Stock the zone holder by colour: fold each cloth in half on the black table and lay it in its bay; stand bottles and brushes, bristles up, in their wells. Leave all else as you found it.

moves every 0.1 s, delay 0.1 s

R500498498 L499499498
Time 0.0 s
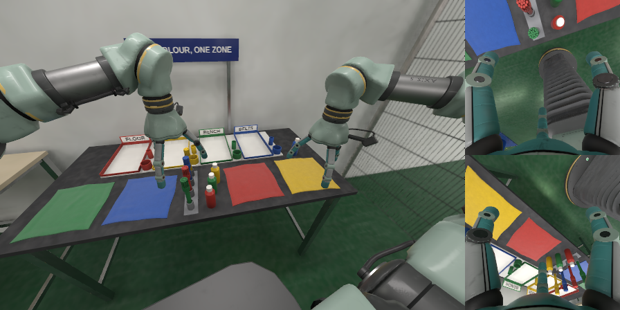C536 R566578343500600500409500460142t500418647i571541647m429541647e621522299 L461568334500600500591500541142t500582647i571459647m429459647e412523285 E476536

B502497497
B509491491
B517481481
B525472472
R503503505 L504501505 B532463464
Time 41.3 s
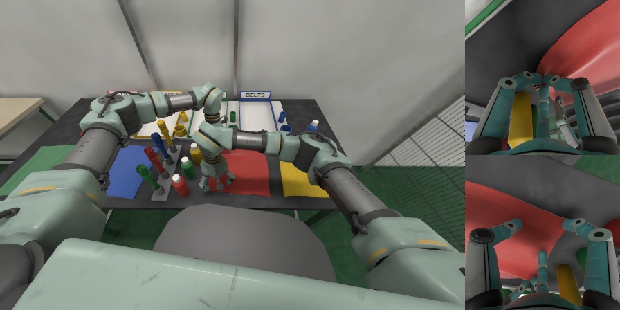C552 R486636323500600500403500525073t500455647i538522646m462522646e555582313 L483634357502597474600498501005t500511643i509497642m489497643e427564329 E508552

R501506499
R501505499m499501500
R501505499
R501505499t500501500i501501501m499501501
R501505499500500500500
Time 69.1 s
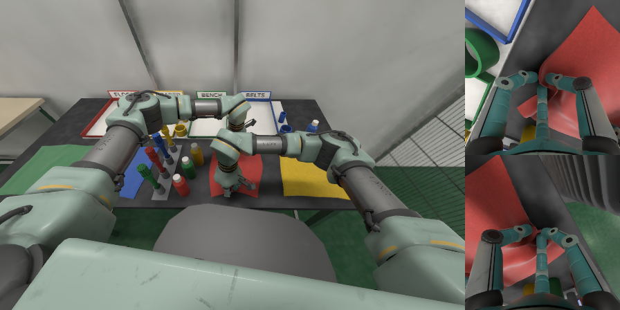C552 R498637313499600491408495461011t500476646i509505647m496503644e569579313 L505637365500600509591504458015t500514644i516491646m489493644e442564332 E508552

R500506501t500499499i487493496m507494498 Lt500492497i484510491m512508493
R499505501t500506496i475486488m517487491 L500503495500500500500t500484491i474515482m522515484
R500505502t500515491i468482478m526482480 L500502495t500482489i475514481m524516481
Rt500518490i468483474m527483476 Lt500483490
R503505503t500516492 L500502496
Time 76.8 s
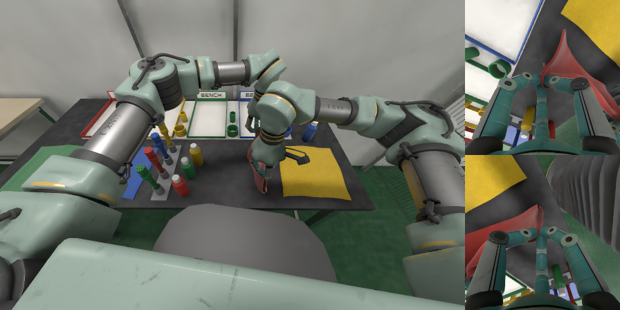C552 R525608313500600491413496450002t500482643i507498646m498499644e593557310 L525608364500600509587504451004t500510643i509495643m493494643e459545332 E508552

R486508499 L486508499
R484507499 L484507498
R483507499 L482506499
R482507499 L481506499
R481507498 L480507499
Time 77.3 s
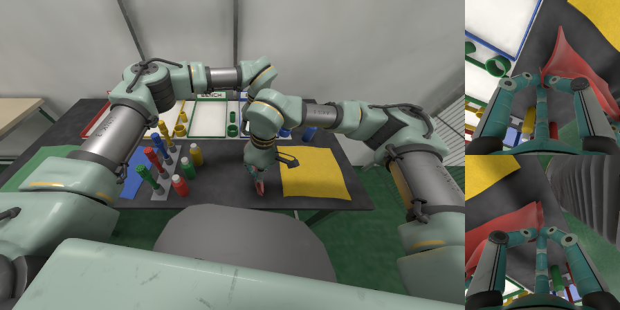C552 R519611313500600491414496450002t500482643i507498646m498499644e587559312 L519611364500600509587504451004t500510643i509495643m493494643e453547333 E508552

R481507499 L481508499
R480509499 L480509499
R480510499 L480510498
R480512498 L480511498
R480512499 L480512498
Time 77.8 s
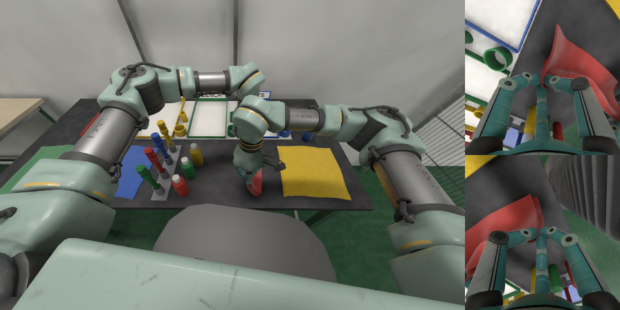C552 R512615313500600491414496450002t500482643i507498646m498499644e580562314 L511615364500600509587504451004t500510643i509495643m493494643e445549333 E508552

R479513499501500501500 L480513499
R480513499 L479514499
R481514498 L480514499
R482514499 L482514499
R483514499 L484514499
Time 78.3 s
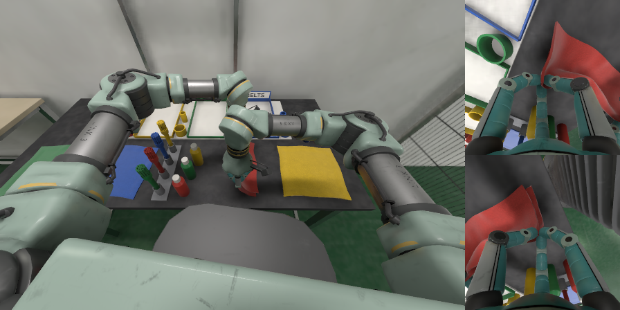C552 R504621313500600491414495450002t500482643i507498646m498499644e573567315 L503621364500600509587504451004t500510643i509495643m493494643e438553332 E508552

R484515499500500500500 L484514499
R485516498 L485515498
R486516499 L485516499
R486516499 L486516499
R487516499 L486516499
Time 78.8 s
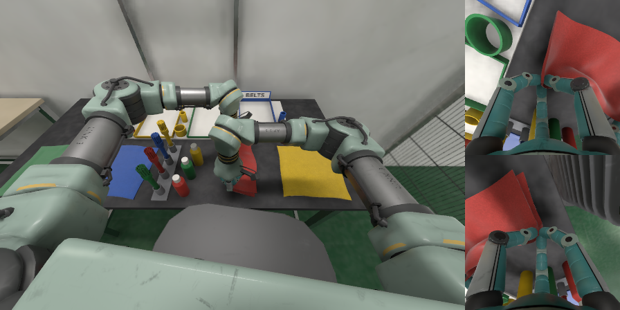C552 R497628313500600491414496450002t500482643i507498646m498499644e567571315 L497628364500600509587504451004t500510643i509495643m493494643e433557331 E508552

R488515498 L488515499
R489514499 L489514498e492514497
R491512499 L492511498
R493509499 L493509498
R496505499 L496505499
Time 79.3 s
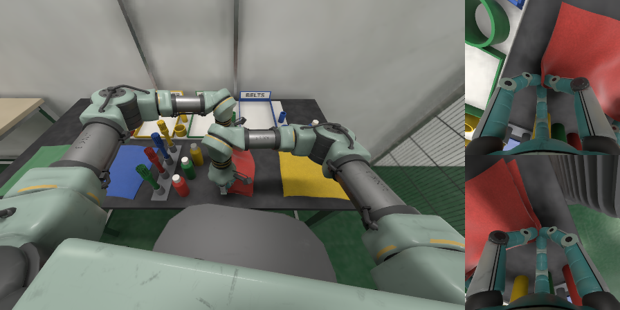C552 R492634313500600491414496450002t500482643i507498646m498499644e562575315 L492634364500600509587504451004t500510643i509495643m493494643e429561330 E508552

hold
hold
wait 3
R502499499
L502499499
hold
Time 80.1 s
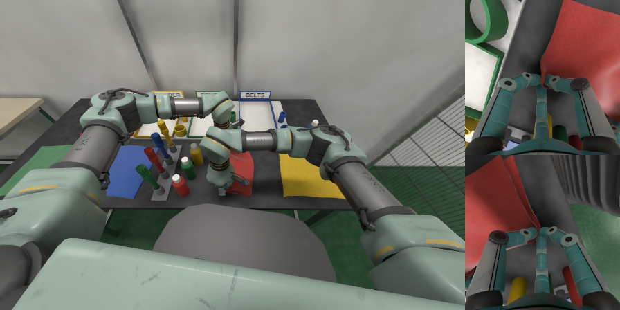C552 R492635313500600491414496450002t500482643i507498646m498499644e562576315 L491635364500600509587504451004t500510643i509495643m493494643e429562330 E508552

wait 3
R501498498
L501498499
Rt500512494i471490479m523489482 Lt500484491i478513484m521514484
Rt500508496i475492483m519491486 Lt500485492i479512485m520513485
R501499498t500508497i478492486m517492489 Lt500487493i481511487m518512487
Rt500505499i490498493m506499495 L500498500t500495498i490506495m508506495
R501498498t500502502i504506499m492507501 Lt500504502i502499501m497500501
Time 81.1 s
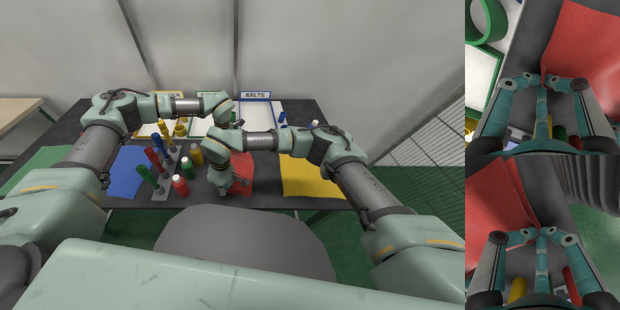C552 R492635313500600491414496450003t500482644i507498647m497499645e562576314 L492635364500600509587504451004t500510643i509495644m493494643e429562330 E508552

R501498498t500501503i509509500m487509502 Lt500507503i506496503m492497503
Ri509509500m487509502 Lt500508503i507496503m492497503
Ri506507501 Lm493497502
Rt500496501i504505501m494504501 L501498499t500507501i505497501m495497501
Rt500496500 Lt500506501
